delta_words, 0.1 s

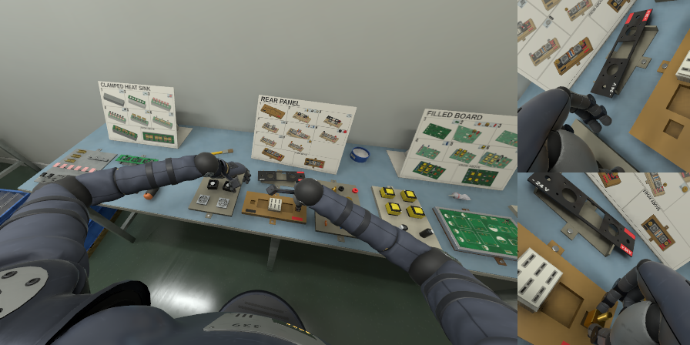R 152 580 338, 8 99 -12, 18 11 98, 5, tips 16 32 124, 16 60 125, 7 45 63, -10 42 56, -22 41 51. L -76 562 420, 0 100 0, -64 0 -77, 49, tips 15 -15 125, 24 -79 126, 6 -79 126, -10 -40 66, -21 -40 59. Base. Camera 1426, 0 76 66, 100 0 0

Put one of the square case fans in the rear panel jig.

R up 1 close 5t501513496i502488496r500499500l500500500 L left 21 down 1 away 10 ccw 9 close 1t500500500i500500500m500500500r500500500l499500500 B500500500
